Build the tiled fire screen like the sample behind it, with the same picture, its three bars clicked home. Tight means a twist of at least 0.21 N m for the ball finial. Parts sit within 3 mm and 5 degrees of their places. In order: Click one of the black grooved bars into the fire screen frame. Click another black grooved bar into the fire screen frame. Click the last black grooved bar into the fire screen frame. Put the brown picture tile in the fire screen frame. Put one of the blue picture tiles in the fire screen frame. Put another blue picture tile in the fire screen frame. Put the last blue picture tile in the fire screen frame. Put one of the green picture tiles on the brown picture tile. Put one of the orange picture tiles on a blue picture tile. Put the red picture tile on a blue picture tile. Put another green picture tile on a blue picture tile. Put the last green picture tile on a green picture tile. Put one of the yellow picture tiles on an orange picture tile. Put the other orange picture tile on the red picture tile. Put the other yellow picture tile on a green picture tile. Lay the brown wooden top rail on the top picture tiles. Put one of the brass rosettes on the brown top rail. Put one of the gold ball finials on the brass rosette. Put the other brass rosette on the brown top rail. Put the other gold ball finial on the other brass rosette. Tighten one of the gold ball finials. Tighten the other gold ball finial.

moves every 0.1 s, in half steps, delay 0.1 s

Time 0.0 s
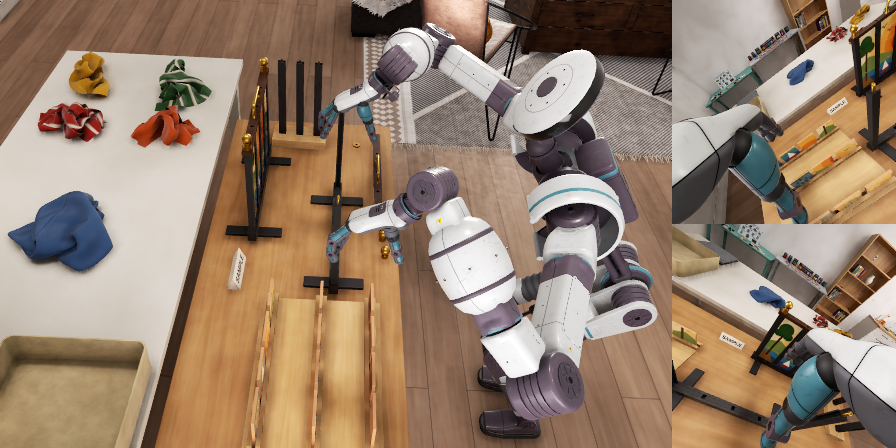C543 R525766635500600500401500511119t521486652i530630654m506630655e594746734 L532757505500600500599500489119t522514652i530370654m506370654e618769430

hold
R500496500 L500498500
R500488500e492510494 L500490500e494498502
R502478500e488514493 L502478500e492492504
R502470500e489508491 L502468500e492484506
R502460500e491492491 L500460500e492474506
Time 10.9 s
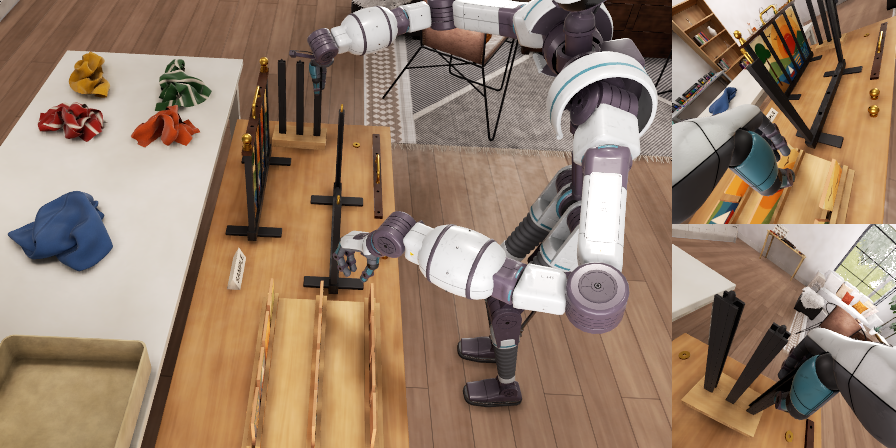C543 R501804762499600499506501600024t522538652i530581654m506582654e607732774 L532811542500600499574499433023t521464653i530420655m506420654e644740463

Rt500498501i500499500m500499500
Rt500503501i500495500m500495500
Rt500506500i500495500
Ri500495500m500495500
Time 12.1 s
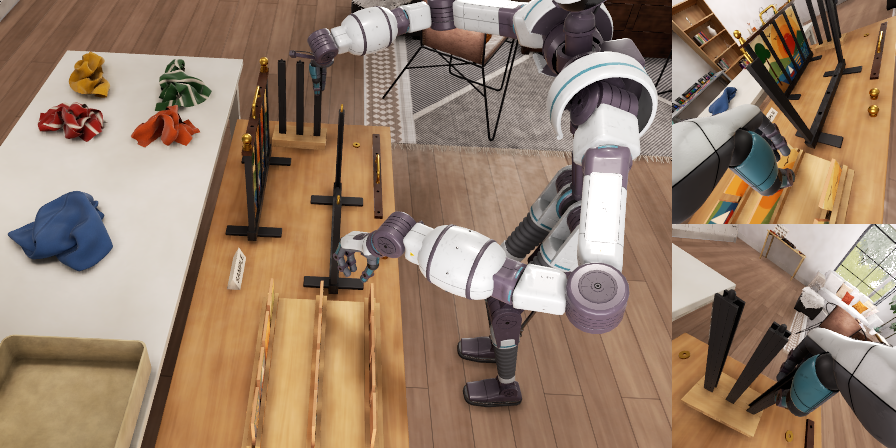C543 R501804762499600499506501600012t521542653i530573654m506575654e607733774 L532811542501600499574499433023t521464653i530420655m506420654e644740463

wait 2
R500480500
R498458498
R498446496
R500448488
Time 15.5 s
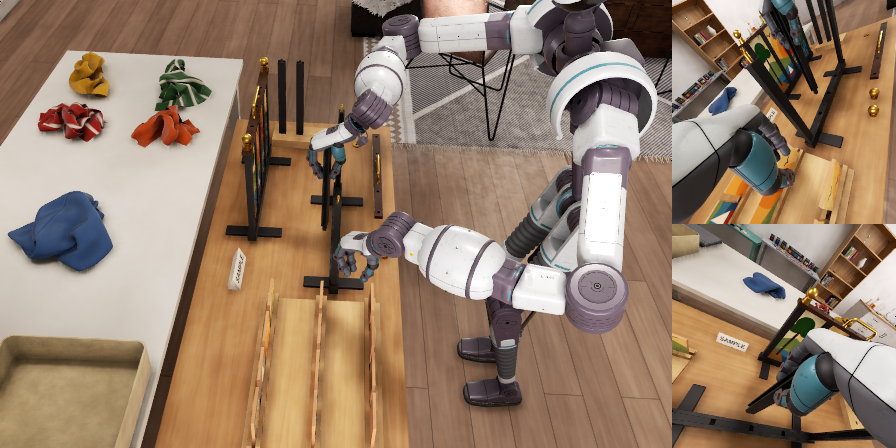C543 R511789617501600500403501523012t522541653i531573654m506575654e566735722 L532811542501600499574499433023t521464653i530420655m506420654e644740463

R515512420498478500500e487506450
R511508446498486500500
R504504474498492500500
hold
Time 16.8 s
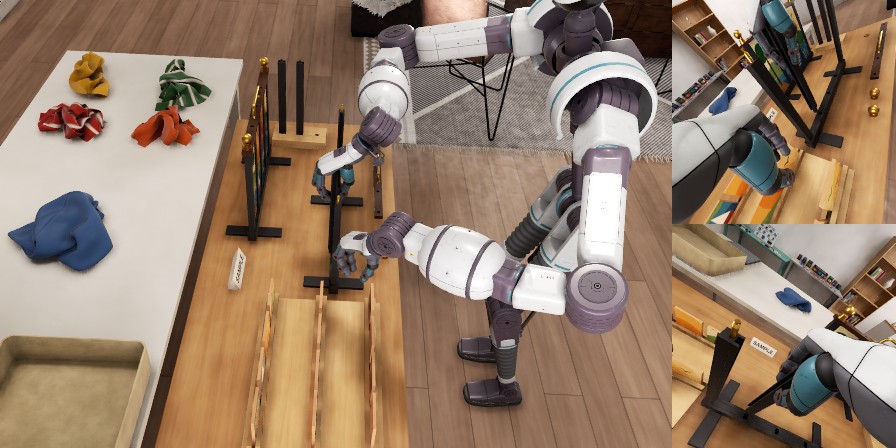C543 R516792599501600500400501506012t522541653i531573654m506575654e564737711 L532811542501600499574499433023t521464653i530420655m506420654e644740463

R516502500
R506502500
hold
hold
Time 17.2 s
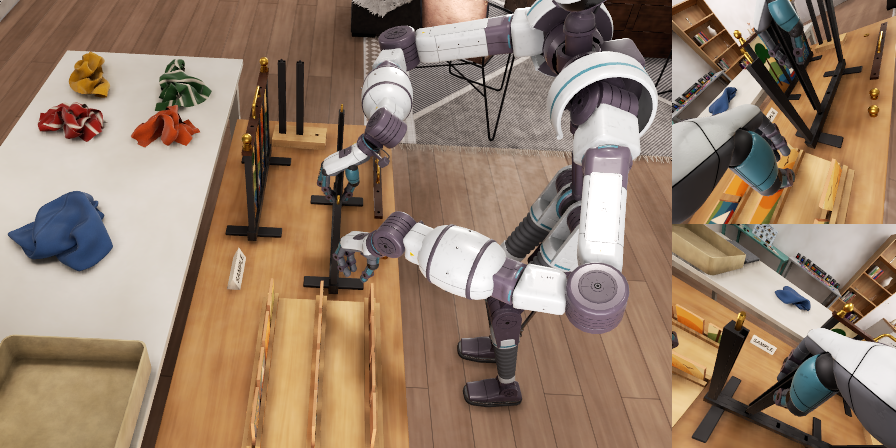C543 R519793599501600500400501507012t523541653i529574654m506574654e564738712 L532811542501600499574499433023t521464653i530420655m506420654e644740463

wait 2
R500502500
R500504500
R500506500
R500504500
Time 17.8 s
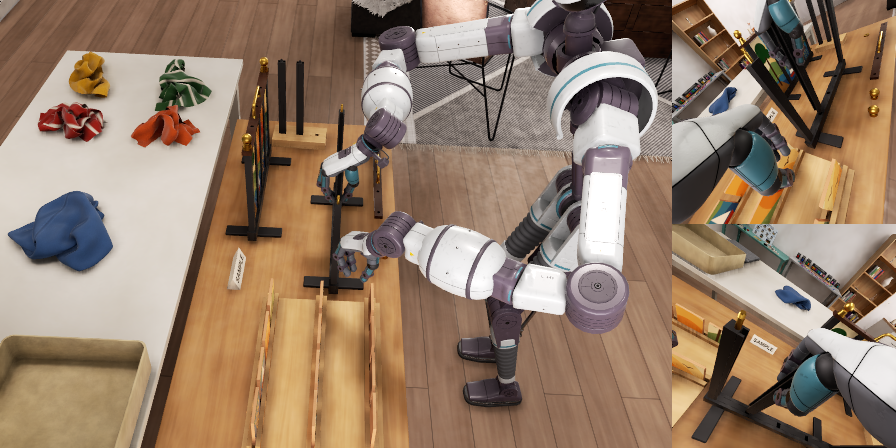C543 R519794599501600500400501507012t523541653i529574654m506574654e564739711 L532811542501600499574499433023t521464653i530420655m506420654e644740463

R502506500t503527490m500493497
R502508500
R500510500e498500498
R500512500e498500498
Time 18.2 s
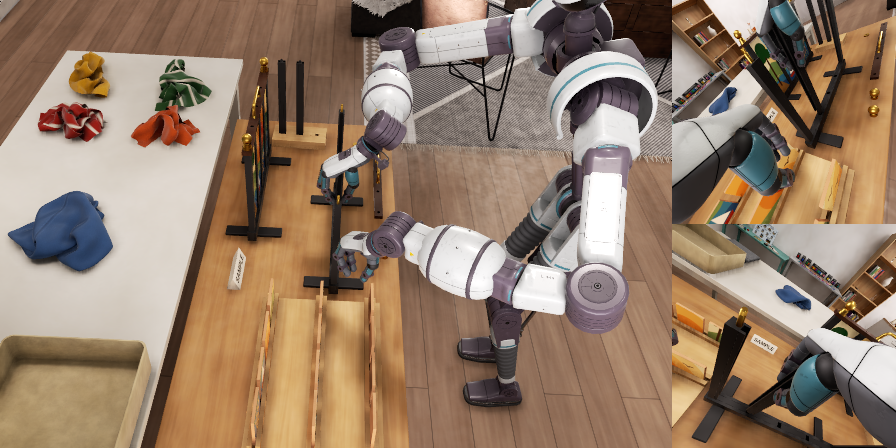C543 R519795599501600500400501507012t522541653i529573654m506574654e565739711 L532811542500600499574499433023t521464653i530420655m506420654e644740463

hold
hold
hold
R500500502
R498490502
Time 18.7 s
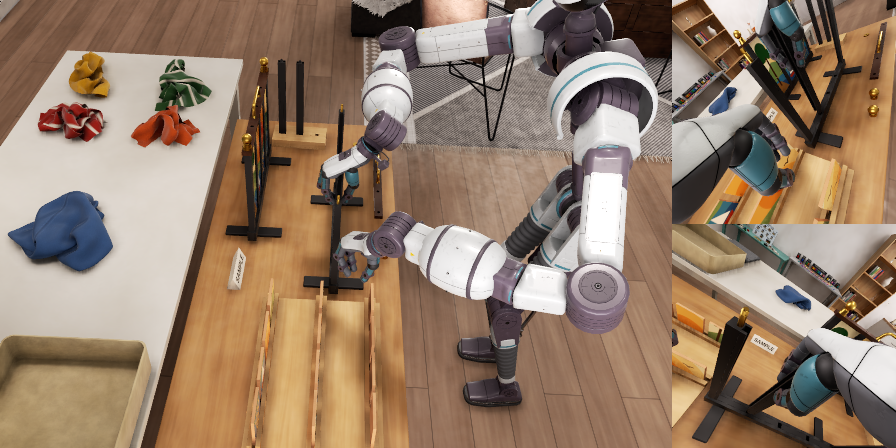C543 R519795599501600500400501507012t522541653i529573654m505574654e564739711 L532811542501600499574499433023t521464653i530420655m506420654e644740463

R490486502
R482482500
R478488500
R478494500t502527490m501493497
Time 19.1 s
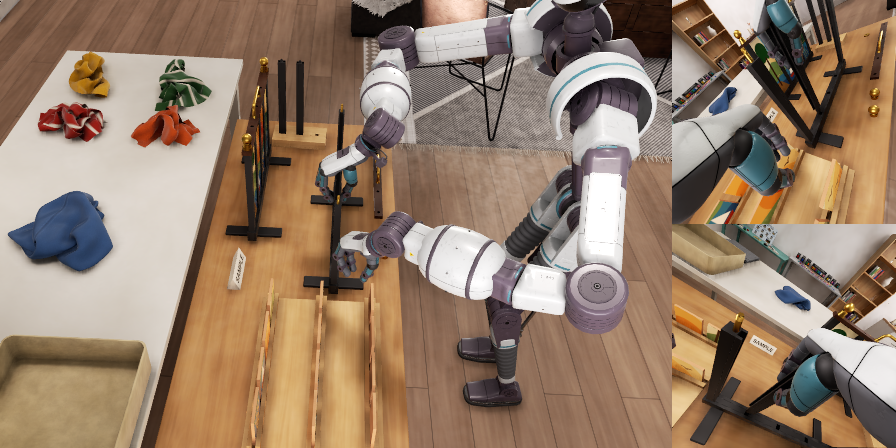C543 R517793599501600500400501507012t522541653i529574654m505574654e564738711 L532811542501600499574499433023t521464653i530420655m506420654e644740463

R484498500
R494498500
hold
hold
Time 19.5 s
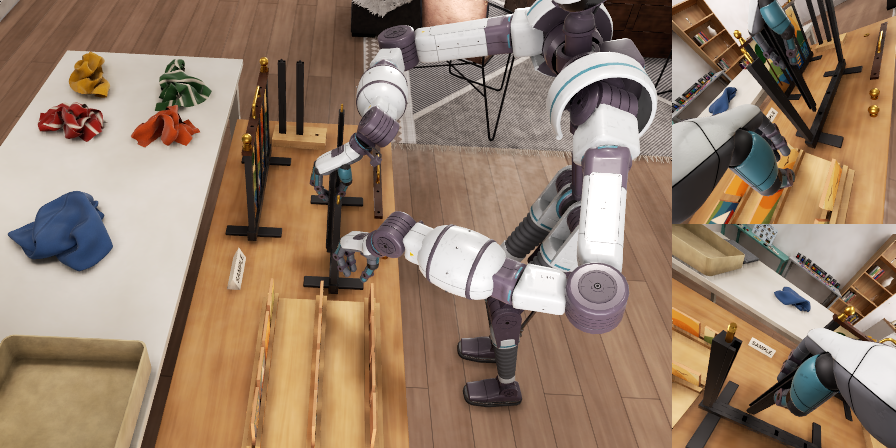C543 R514792599501600500400501507012t522541653i529573654m506574654e563737711 L532811542501600499574499433023t521464653i530420655m506420654e644740463

hold
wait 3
R510500498
R520502496500498500500e500496502
R526504496500496500500
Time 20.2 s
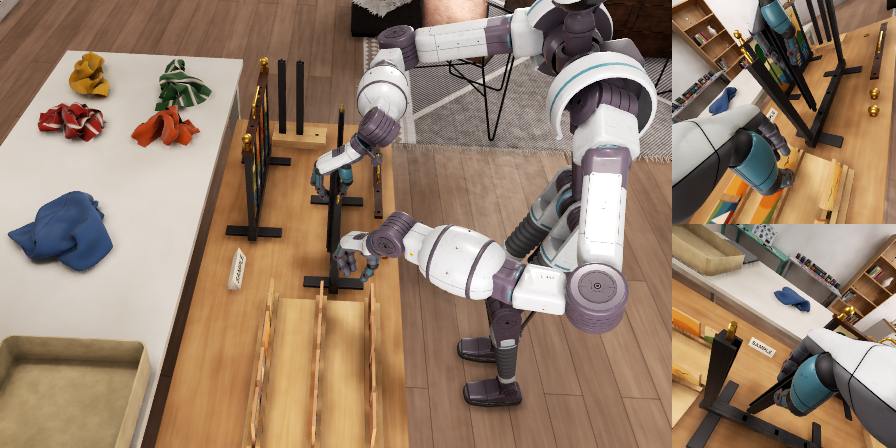C543 R515792599501600500400501507012t522541653i529573654m506574654e564737711 L532811542501600499574499433023t521464653i530420655m506420654e644740463

R524502496500494500500
R516502498
hold
hold
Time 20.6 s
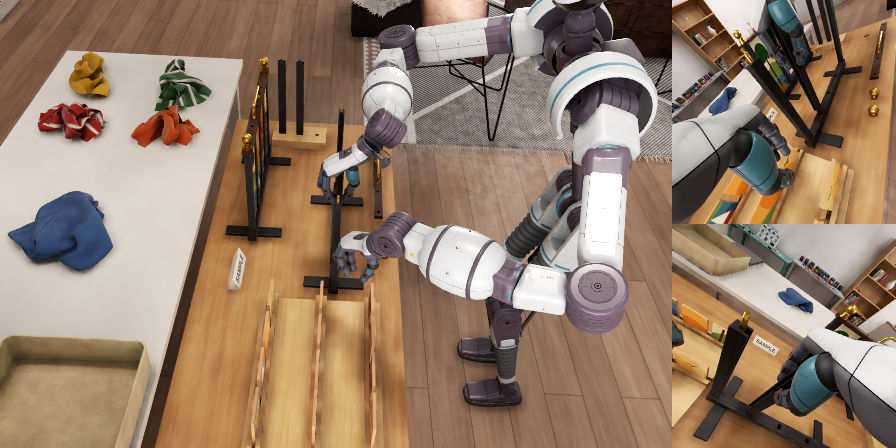C543 R519793599501600500400501504012t522541653i529573654m506574654e564738712 L532811542501600499574499433023t521464653i530420655m506420654e644740463

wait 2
R500500500
hold
R500502500
R500504500
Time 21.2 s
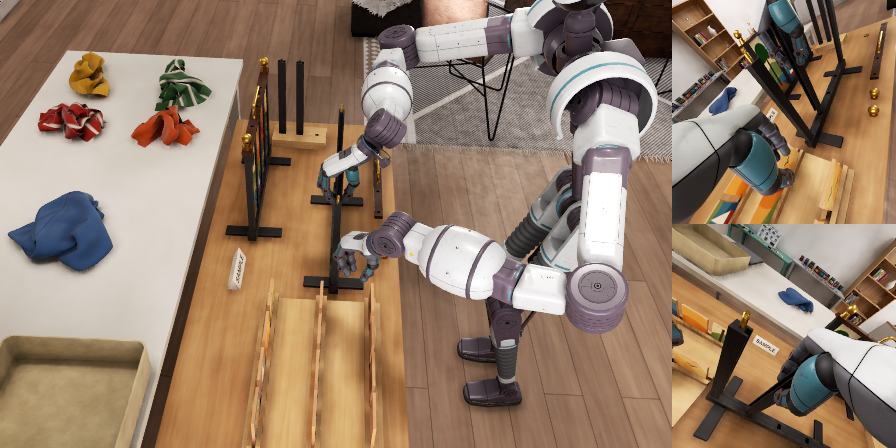C543 R519793599501600500400501504012t522541653i529573654m506574654e564738712 L532811542501600499574499433023t521464653i530420655m506420654e644740463

R500506500
R502506500
R502508500
R500510500
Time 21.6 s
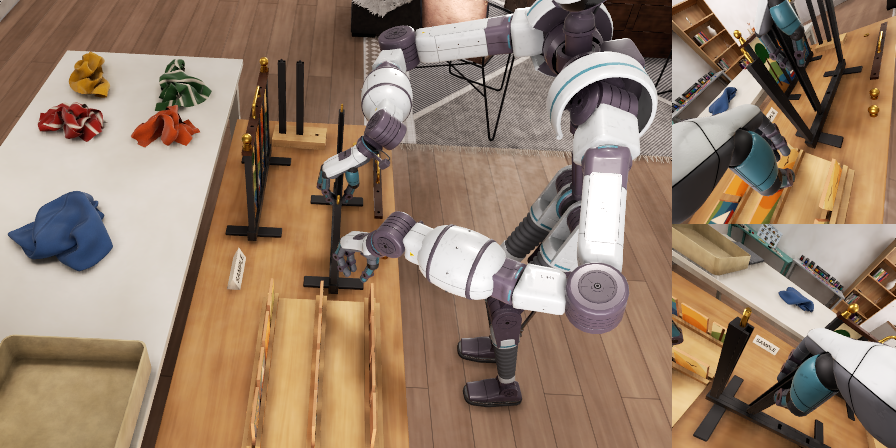C543 R519794599501600500400501504012t522541653i529573654m506574654e564738712 L532811542501600499574499433023t521464653i530420655m506420654e644740463

R500508500
hold
hold
hold
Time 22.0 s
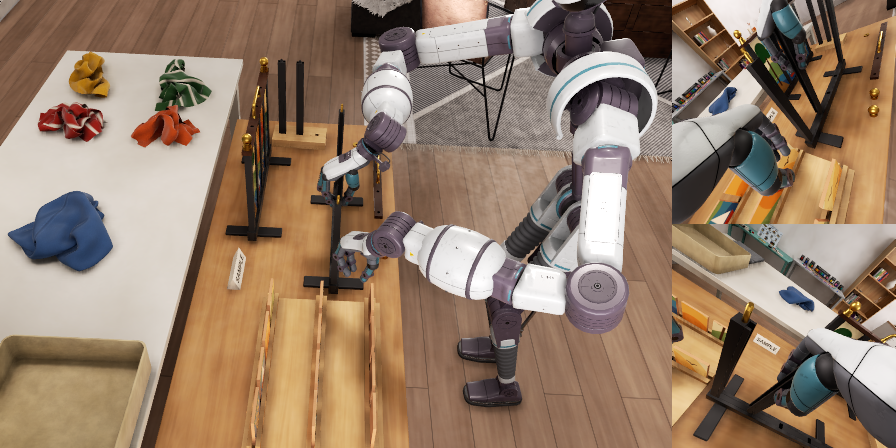C543 R519796599501600500400501504012t521541653i529573654m506574654e564739712 L532811542501600499574499433023t521464653i530420655m506420654e644740463

hold
R496514502500500498500
R492528504498500496500
R494536504e506514502
R496530502e504510502
R500530500e504510498
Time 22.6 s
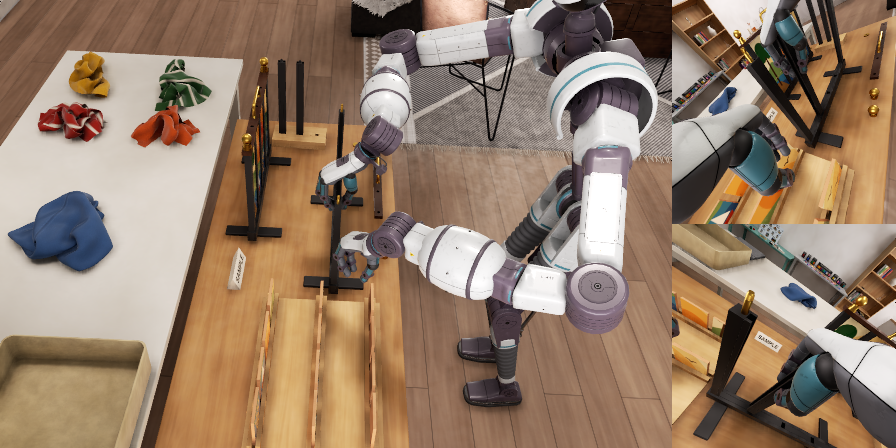C543 R518800599503600499400503504012t521541653i529573654m506574654e565741712 L532811542501600499574499433023t521464653i530420655m506420654e644740463

R502538502e506518500
R502540502
hold
hold
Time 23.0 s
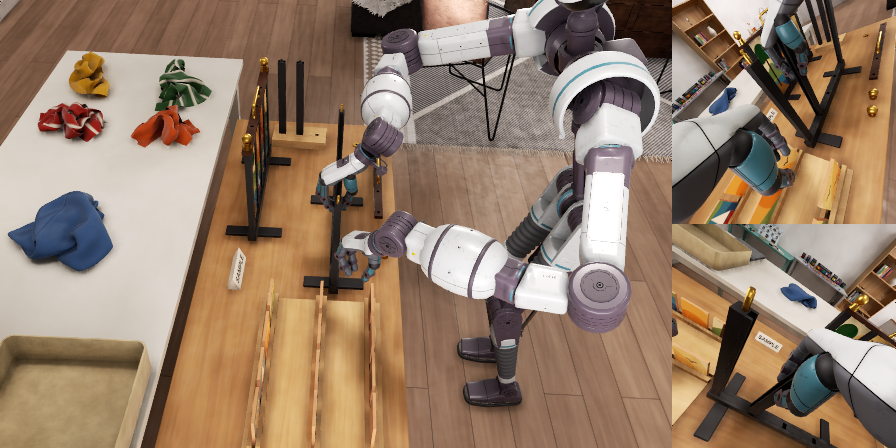C543 R518801599502600499400502504012t521541653i528572654m506573653e566741712 L533811542500600499574499433023t521464653i530420655m506420654e644740463

hold
hold
R500524502
R500512502
R498500502
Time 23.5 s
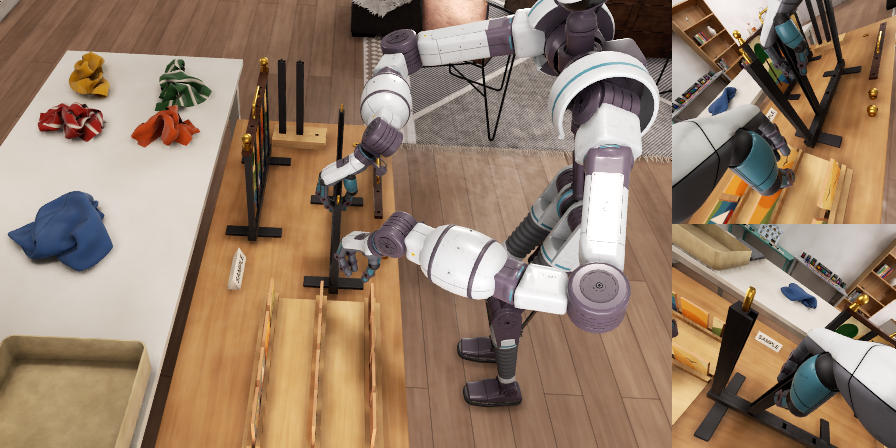C543 R518801599502600499400502504012t521541653i528572654m506573653e565742712 L533811542501600499574499433023t521464653i530420655m506420654e644741463

R500490502
R500490502
hold
hold
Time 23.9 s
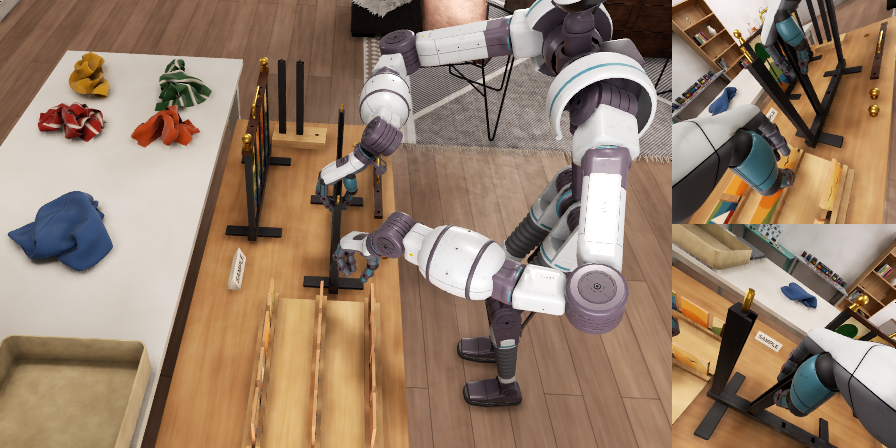C543 R518801599503600499400503504012t521540653i529573654m506574654e565742712 L532811542501600499574499433023t521464653i530420655m506420654e644740463

R500492500
hold
hold
R500496500t501514496i501491497m500496498
R500500500t500501500i500500501m500500501
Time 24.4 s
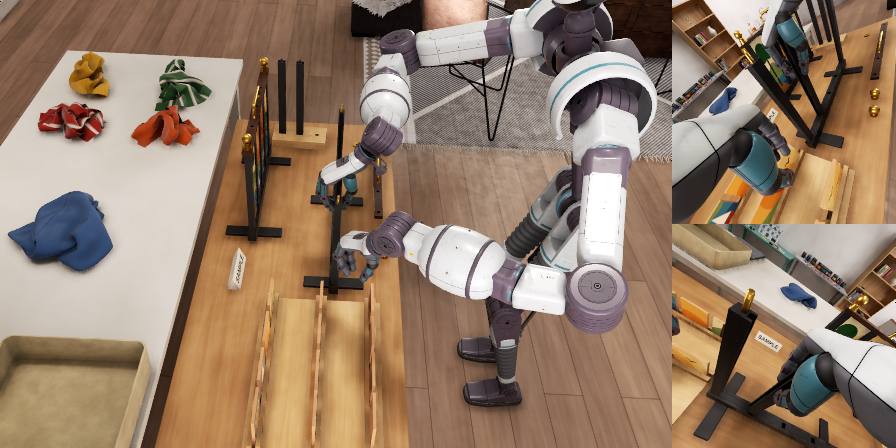C543 R518800599503600499400503504012t521540653i529573654m506574654e565742712 L532811542500600499574499433023t521464653i530420655m506420654e644740463

Rt500499500i500501500m500501500
R502496500t500501500i499500500m500500499
R502480500m500500499e492484500
R502456500t500501500i500500499m500501500e490472500
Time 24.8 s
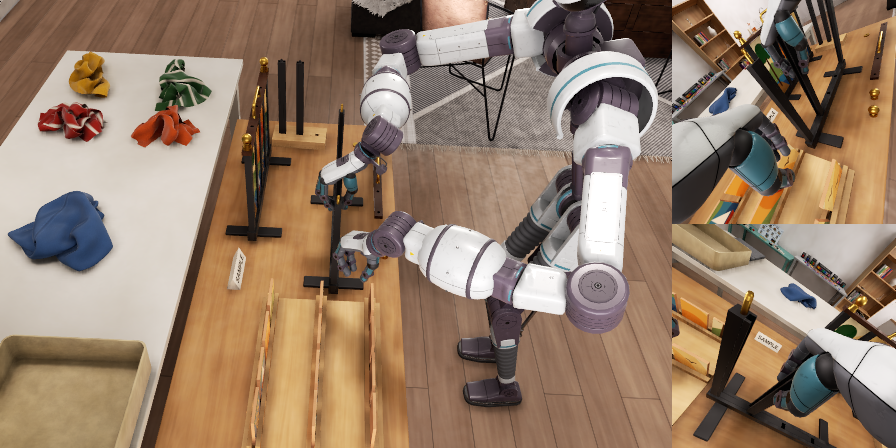C543 R518800599503600499400503504016t521538654i529575655m506575654e565741712 L532811542500600499574499433023t521464653i530420655m506420654e644740463

R500422498t500497499i500503499m500504500e486458500
R502398498t500493499i500509499m500509500e484450498
R502392500t500489499i501513500m500511500e484448498
R502402502m500509501e486452498
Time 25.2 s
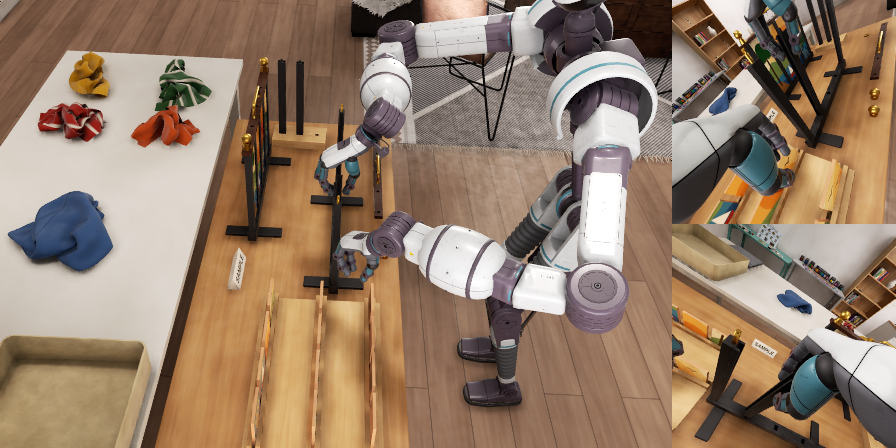C543 R519783599502600499400502504027t521534653i528580654m506581654e563734712 L532811542501600499574499433023t521464653i530420655m506420654e644740463

R498416512t500496500e492456508
R500432526502496500500m500502500e498462524
R499438556502494500500e511466556
R497440584500490500500e523466584
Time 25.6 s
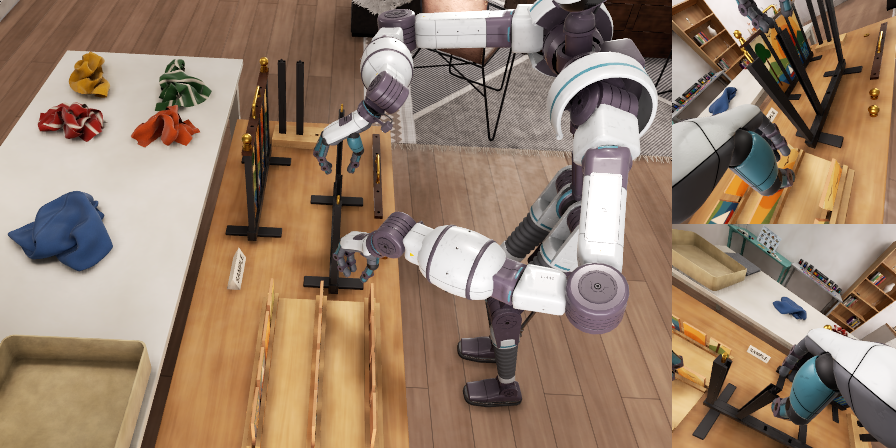C543 R519767602502600500400502502040t521528653i529588654m506588654e561725714 L532811542501600499574499433023t521464653i530420655m506420654e644740463

R494446604500486500500e536470605
R492462612500484498500e546478613
R488472614500482498500e556482613
R484480614500480498500e564484613
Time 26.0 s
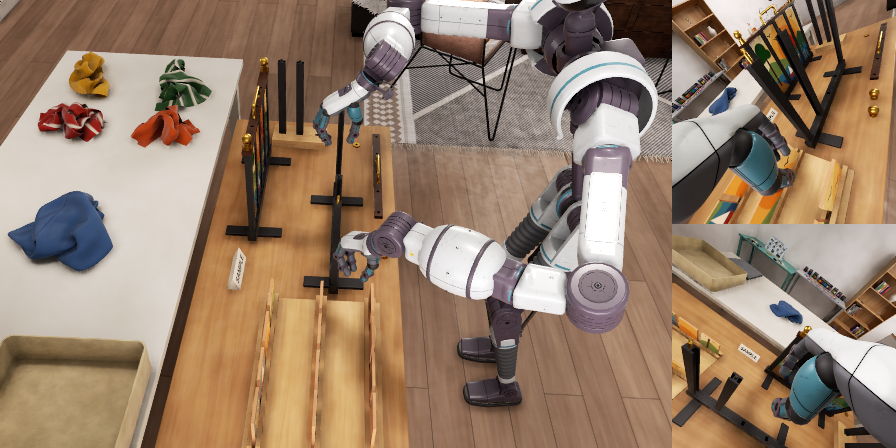C543 R518757623502600500400502493040t521528653i529588654m506588654e568719733 L532811542500600499574499433023t521464653i530420655m506420654e644740463

R482486616500478500500e570488609
R480492618498478500500e574492603
R480496618498478500500e576494597
R478496616498478500500e577492587
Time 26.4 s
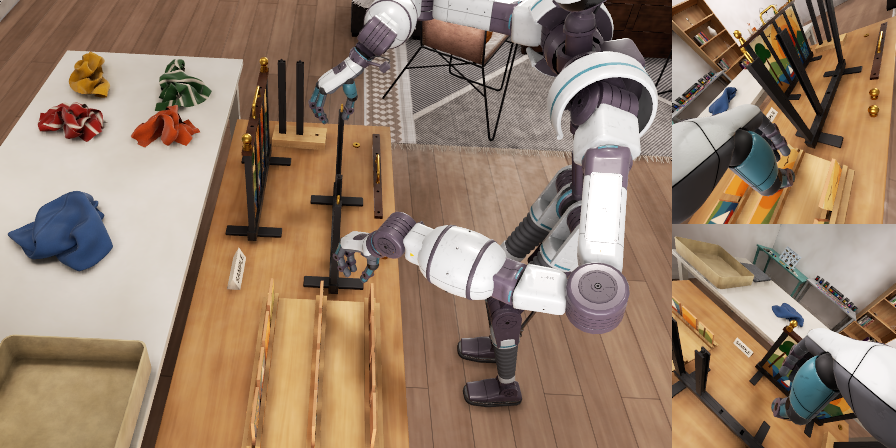C543 R515755646502600500403502478040t521528653i529588654m506588654e582716755 L532811542501600499574499433023t521464653i530420655m506420654e644740463

R478498616500476500500e577492577
R478500616500476500500e577492569
R476504616500476500500e573492561
R476506616500476500500e569494553
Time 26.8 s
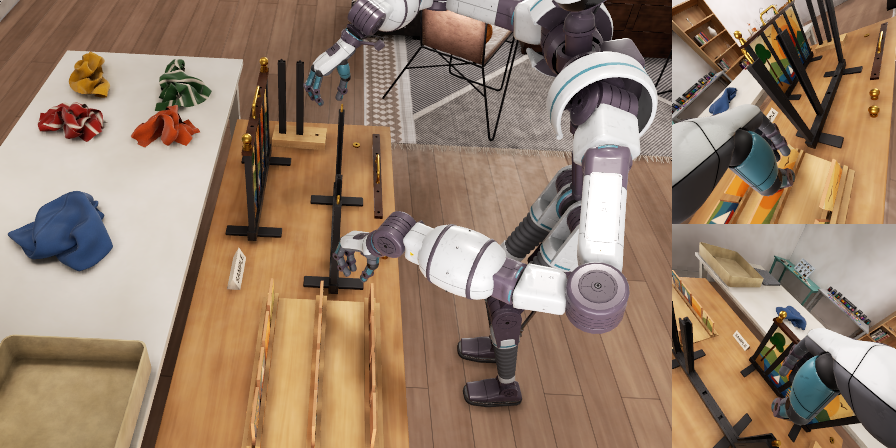C543 R511754669501600501408501462040t521528653i529588654m506588654e597715771 L532811542500600499574499433023t521464653i530420655m506420654e644740463

R474508616500476500500e561496545
R474506616498474500500e555496539
R474510614498474500500e549498533
R474508614500474500500e542498525
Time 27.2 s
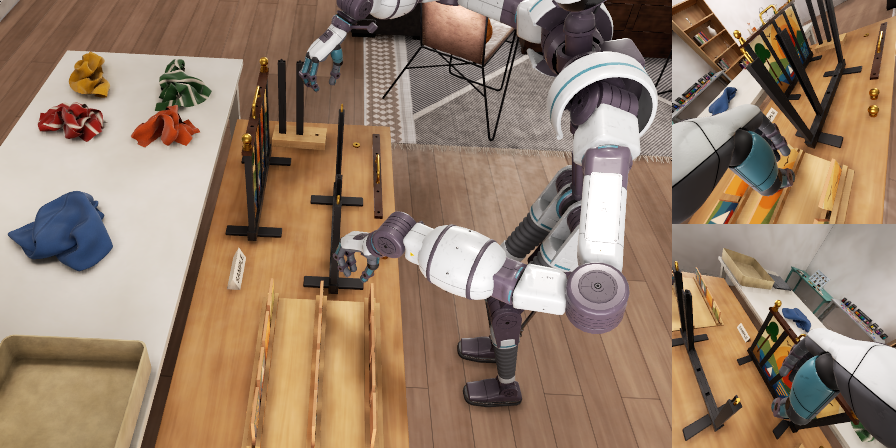C543 R506756692501600500416501446040t521528653i529588654m506588654e610714780 L532811542501600499574499433023t521464653i530420655m506420654e644740463

R474510614500474500500e532500517
R472516614500474500500e522504512
R470518614500474500500e512506506
R470518614500474500500
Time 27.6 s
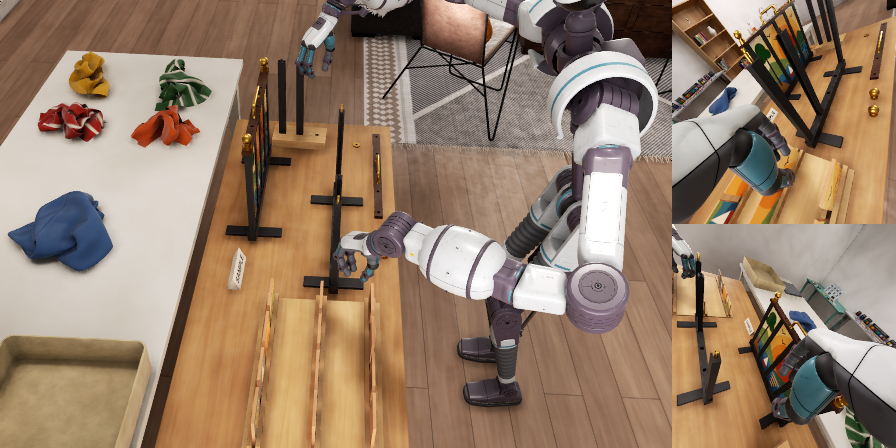C543 R501758715501600500427501432040t521528653i529588654m506588654e617714784 L532811542501600499574499433023t521464653i530420655m506420654e644740463

R468516612500474502500
R468524611502474502500
R466528609502472500500
R464528607502472500500e458508475
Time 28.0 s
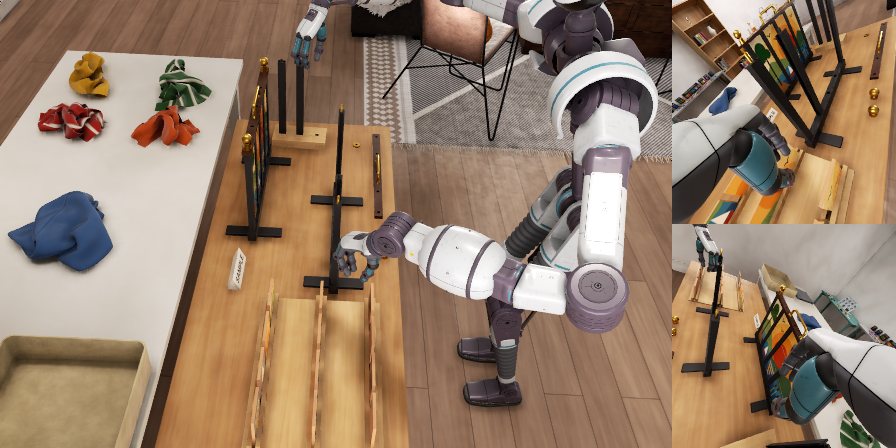C543 R495762738500600500440500420040t521528653i529588654m506588654e617716783 L532811542501600499574499433023t521464653i530420655m506420654e644740463

R462532601502472500500e450504469
R462532593502474502500
R471528572502480500500
R479520550502486500500
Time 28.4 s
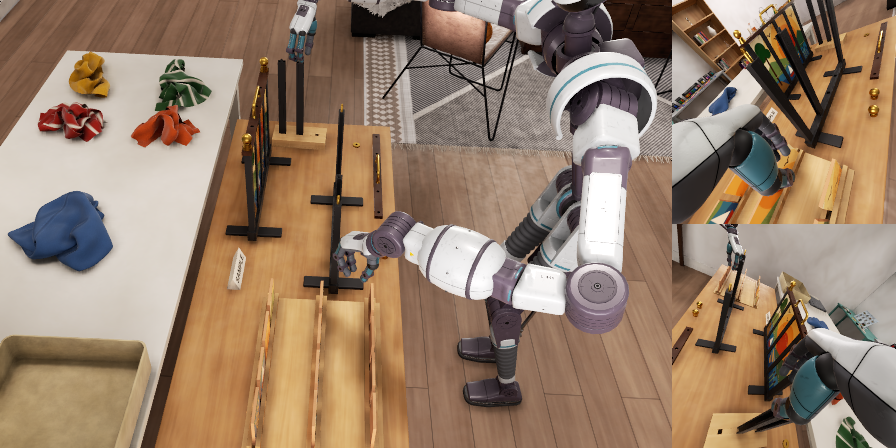C543 R488769758499600499457499410040t521528653i529588654m506588654e607718778 L532811542501600499574499433023t521464653i530420655m506420654e644740463

R490510524
hold
hold
hold
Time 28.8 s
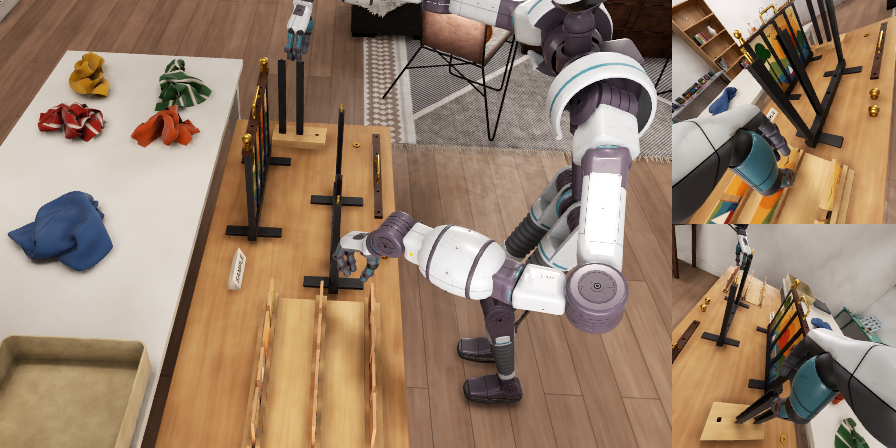C543 R486770762500600500461500408040t521528653i529588654m506588654e602719774 L532811542501600499574499433023t521464653i530420655m506420654e644740463

hold
hold
R500500502 L498500500 B500500501
R504500504 L494500500500502500500 B499498503
R508500506500502500500 L490500502 B499496505
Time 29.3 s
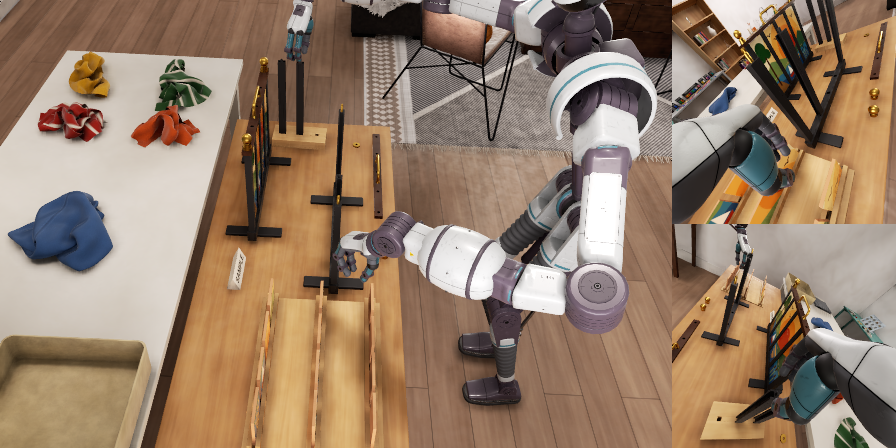C543 R486770762500600500460500408040t521528653i529588654m506588654e602719774 L532811542501600499574499433023t521464653i530420655m506420654e644740463

R512500508500504500500 L486500504500504500500 B498493508
R516500514500506500500 L482500506500504500500 B498490511
R520500517500506500500 L478500507500506500500 B497487514
R523500517500506500500 L476498507500506500500 B497486516
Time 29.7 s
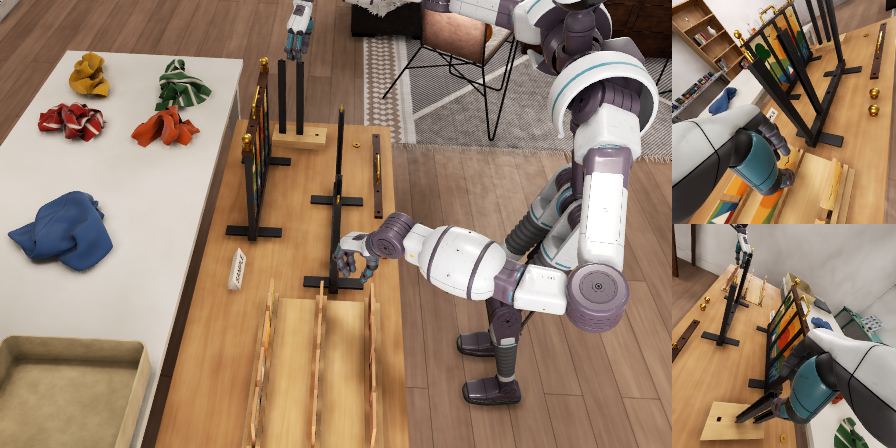C543 R486770762500600500460500408040t521528653i529588654m506588654e602719777 L532811541501600499574499433023t521464653i530420655m506420654e646743466

R525502517500506500500 L474498507500506500500 B497485517
R525502518500506500500 L472500506500508500500 B497485518
R525500518500508500500 L470502506500508500500 B496484519
R525500518500508500500 L469500507500508500500 B496484519
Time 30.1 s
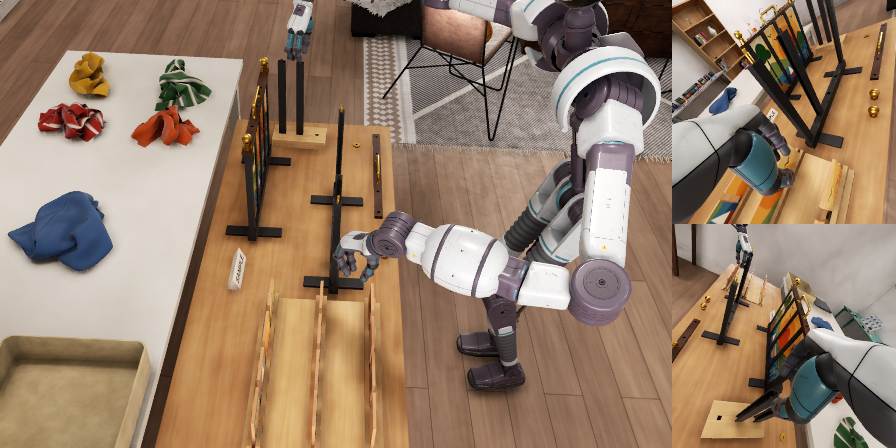C543 R486770762499600501461501408040t521528653i529588654m506588654e603719783 L532811542501600499574499433023t521464653i530420655m506420654e650747473

R524500518500506500500 L471498505498506502500e473510513 B496484518
R524500519498506500500 L475498507498506502500 B497486516
R520500515498506500500 L475500505500506500500 B497487515
R518504513500506500500 L481504506 B498489513
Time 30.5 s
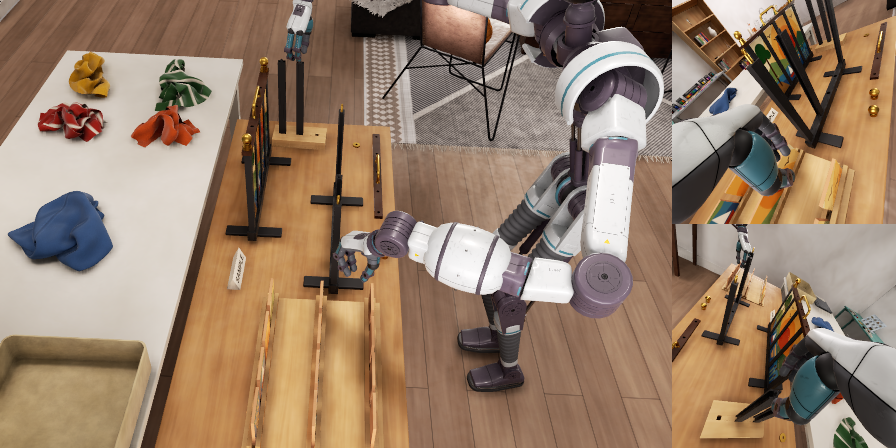C543 R486770762499600501461500408040t521528653i529588654m506588654e603718790 L532810542500600499574499433023t521464653i530420655m506420654e654750481

R511500506 L482502501500504500500 B498491510
R509498507500502500500 L488498500 B499494507
R506498503 L494500501 B499496504
hold
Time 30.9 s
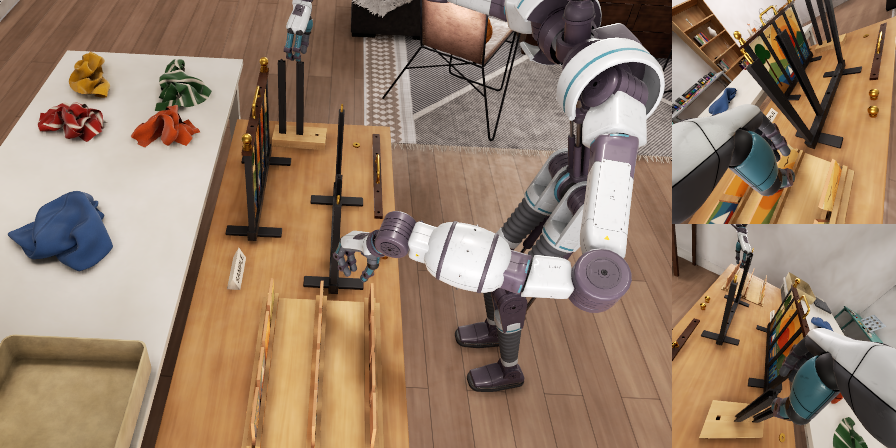C543 R486770763499600501461500408040t521528653i529588654m506588654e603718794 L532811542501600499574499433023t521464653i530420655m506420654e655752486

hold
R500500498
hold
hold
